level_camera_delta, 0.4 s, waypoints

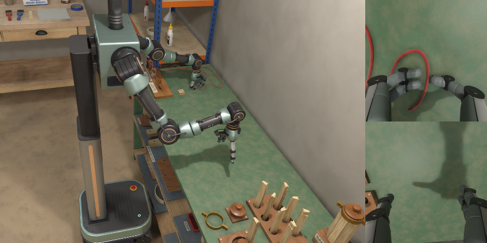R 318 1105 1183, 0 100 0, -28 0 96, 126, tips 0 -75 146, 12 74 147, -12 74 147. L 218 1244 1944, 16 98 15, -73 22 -65, 15, tips 0 16 128, 12 -16 131, -12 -16 131. Base. Camera 1246, 6 62 78, 100 -9 0

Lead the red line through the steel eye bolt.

R501500501500500500500t500500500i500500500m500500500 L499507499501500499490t500495501i500505500m500505500 B500500500
